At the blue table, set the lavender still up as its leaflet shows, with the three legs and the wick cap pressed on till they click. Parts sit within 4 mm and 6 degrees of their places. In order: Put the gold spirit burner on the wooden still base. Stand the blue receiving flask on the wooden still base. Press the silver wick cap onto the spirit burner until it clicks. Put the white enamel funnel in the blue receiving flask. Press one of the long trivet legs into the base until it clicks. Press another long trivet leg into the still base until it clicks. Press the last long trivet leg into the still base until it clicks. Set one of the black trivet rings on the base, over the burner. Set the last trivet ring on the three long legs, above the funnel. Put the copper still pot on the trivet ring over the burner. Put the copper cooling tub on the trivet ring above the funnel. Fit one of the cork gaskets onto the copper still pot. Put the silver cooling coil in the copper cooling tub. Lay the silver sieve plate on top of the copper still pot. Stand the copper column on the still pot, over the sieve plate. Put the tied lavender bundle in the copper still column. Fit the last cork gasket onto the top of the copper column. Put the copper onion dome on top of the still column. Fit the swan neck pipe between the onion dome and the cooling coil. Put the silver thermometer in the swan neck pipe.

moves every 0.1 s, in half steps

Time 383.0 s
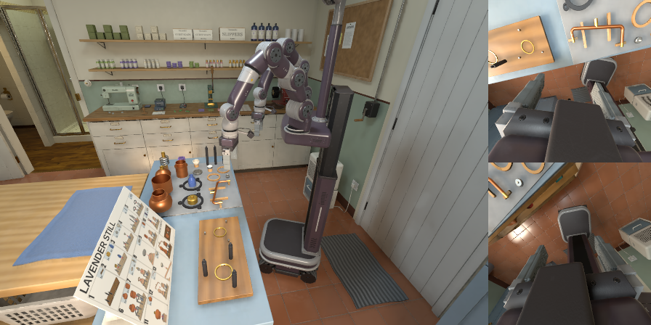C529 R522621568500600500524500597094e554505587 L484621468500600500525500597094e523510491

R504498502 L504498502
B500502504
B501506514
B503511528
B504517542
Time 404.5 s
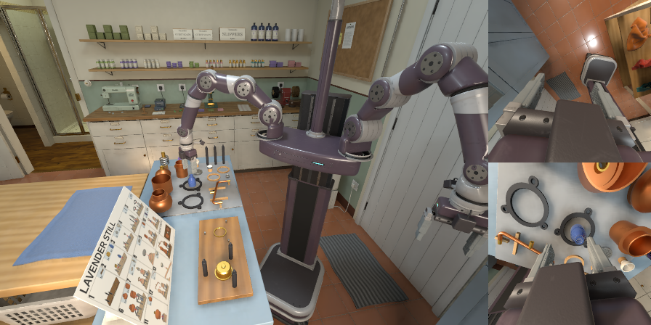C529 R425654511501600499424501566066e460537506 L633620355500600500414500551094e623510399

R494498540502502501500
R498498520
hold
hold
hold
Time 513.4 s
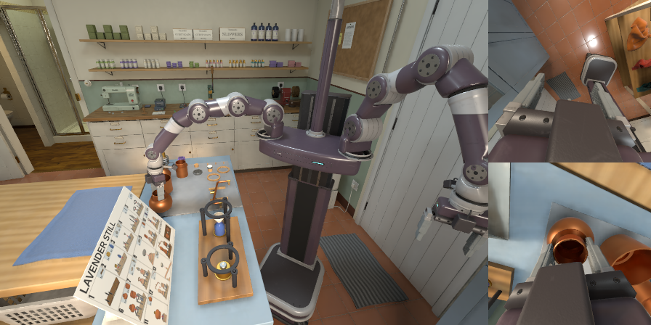C529 R395665466493600493433500574061e452564480 L633620355500600500414500551094e622511400

R501496503499500502490
hold
R502498501
hold
hold
hold
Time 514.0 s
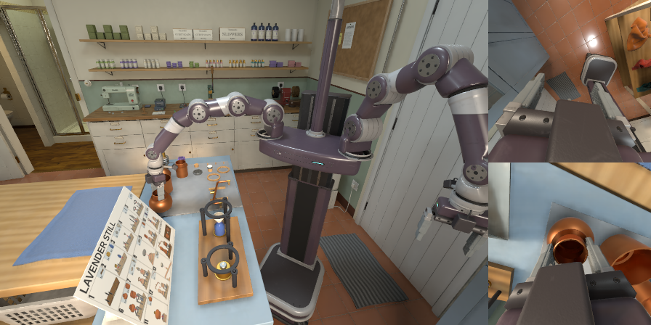C529 R395665466492599493433500574061e452563480 L633620355500600500414500551094e622511400

R502482501
R502462501
R499430502
R504406501
R508390494501498498500
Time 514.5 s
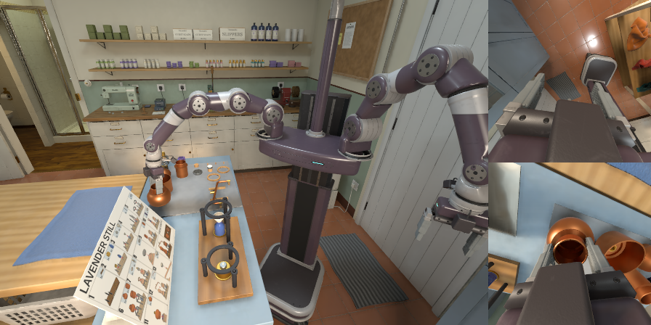C529 R395653466492599493433500574061e453553480 L633620355500600500414500551094e622511400

R516392484501496498500
R529406463500494500500
R544426440500490500500
R558450424501488498500
R564472415501488498500
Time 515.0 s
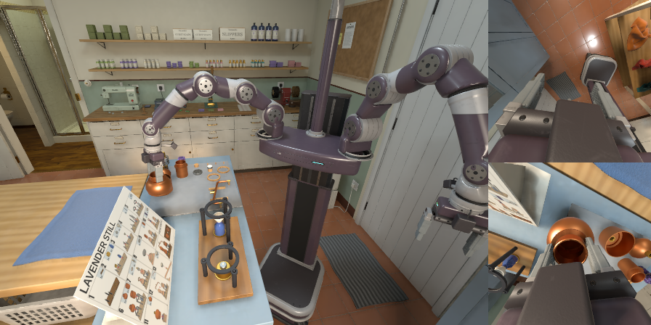C529 R403632454492599493429500570061e461535475 L633620355500600500414500551094e622511400

R569486413500486500500
R571490413500486500500
R573490416499486497500
R573490416499486497500
R573492416498486499500
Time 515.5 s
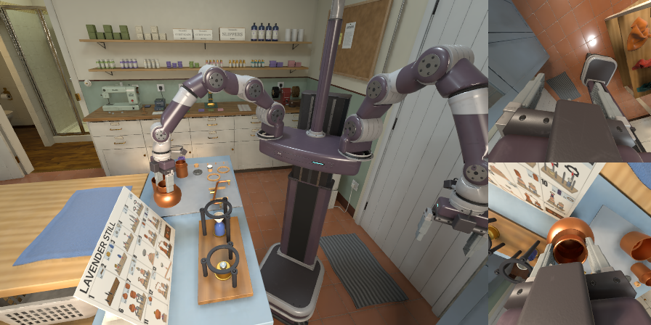C529 R421630432494600492421500561061e471528462 L633620355500600500414500551094e622511400

R575492417500486500500
R576492417500486500500
R576492419498486499500
R575492421499486497500
R577490422499486497500
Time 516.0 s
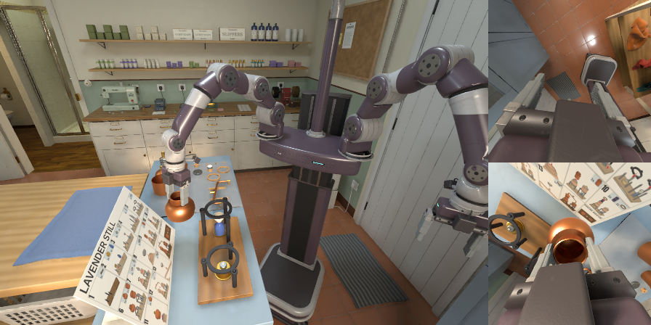C529 R440629410495600492414500551061e481526451 L633620355500600500414500551094e622511400

R578490420500486500500
R579492422500486500500
R578492424498486499500
R575496429498486499500
R562508444498490499500
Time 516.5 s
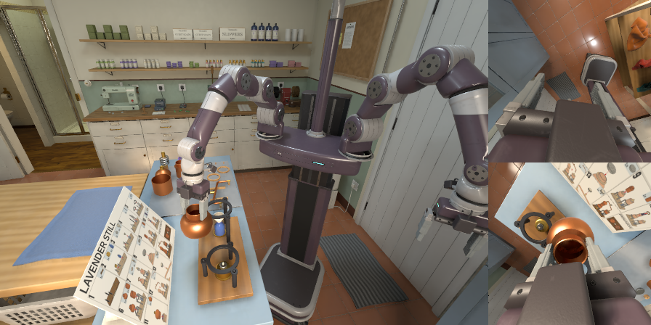C529 R460628390495600491408499540061e492527440 L634620355500600501414500551094e622511400

R544522461498492499500
R523526480
R508524494
R503514503
hold
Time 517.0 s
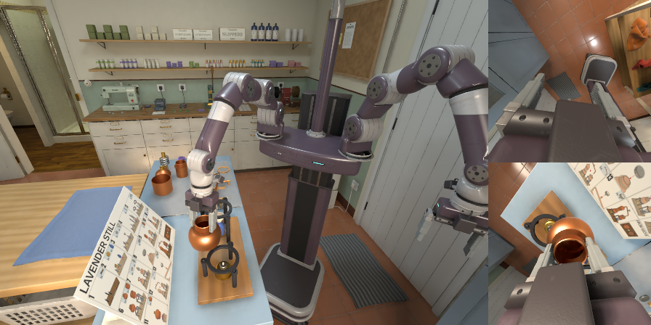C529 R466634384496599490407500537061e495532436 L634620355500600501414500551094e623511400

R499496502500500500500
R499496502
hold
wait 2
R499496504
R498496506
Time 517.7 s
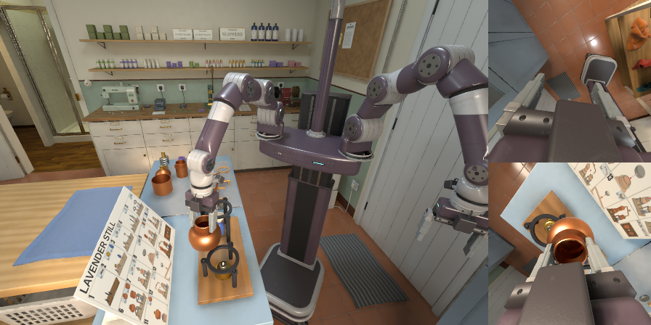C529 R466634384496599491407500536061e494532436 L634620355500600501414500551094e623511400

hold
hold
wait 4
R510500495
R523506486
R543514476
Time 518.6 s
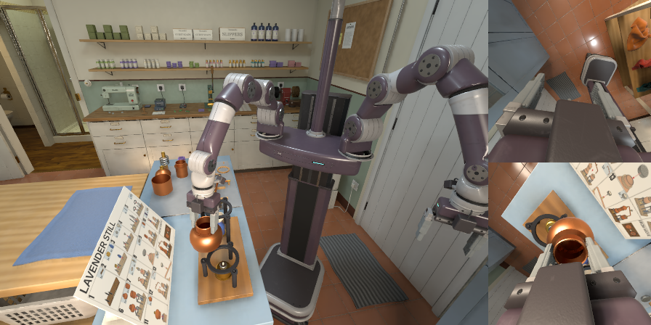C529 R467634384496599491407500537061e496532435 L634620355500600500414500551094e623511400

R556520469
R558520468
R551518470
R533518481
R517518493
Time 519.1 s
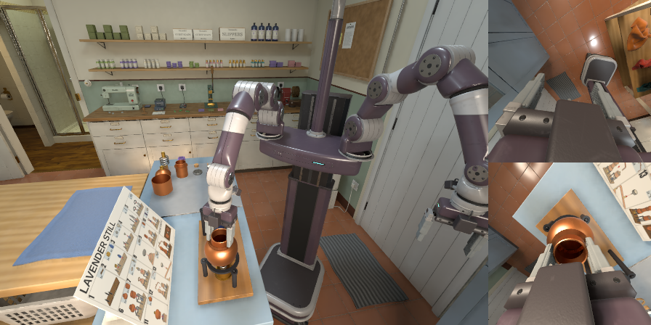C529 R481640375496599491407499537061e502537429 L634621355500600501414500551094e622511400

R504516499
R501516503
R501512504
R501510504
hold
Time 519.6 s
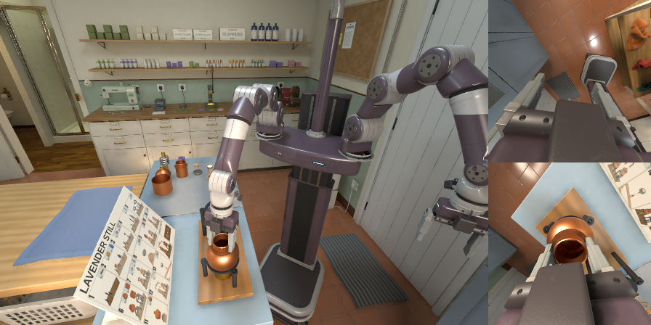C529 R482645375496599491407500537061e502541428 L634620355500600501414500551094e623511400

hold
hold
R499500502500500500514
hold
hold
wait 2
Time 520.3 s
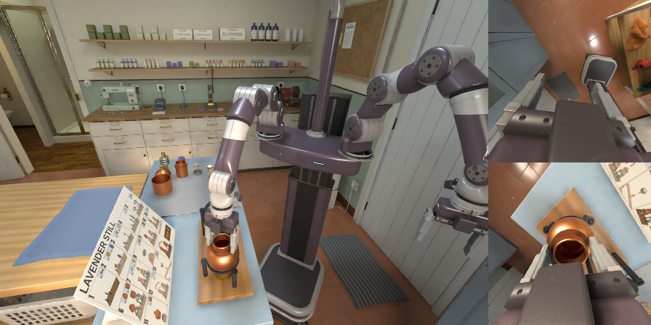C529 R482645374496599491407500536075e502541427 L634621355500600501414500551094e622511400

hold
R499482504
R497464503
R491450510
R482448524
